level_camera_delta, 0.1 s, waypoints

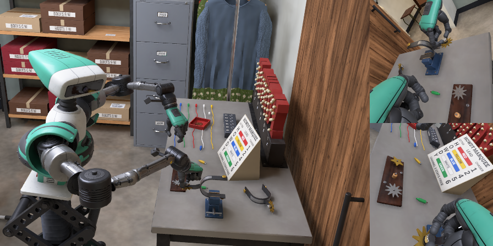R 53 920 1407, 4 100 6, 51 -7 86, 3, tips 17 34 106, 19 59 108, 7 43 64, -10 41 57, -22 41 52. L -5 856 1658, -1 100 0, -59 0 81, 34, tips 15 -13 109, 15 -81 110, 6 -43 74, -10 -40 66, -21 -39 60. Base. Camera 1033, 2 42 91, 100 -5 0

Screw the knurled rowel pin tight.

R499502500500578500497t502508496i501491496m500501499r500501498l500501499 L500500499500501500501t499500500i500500500m500500500r500499499l501500499 B500499500
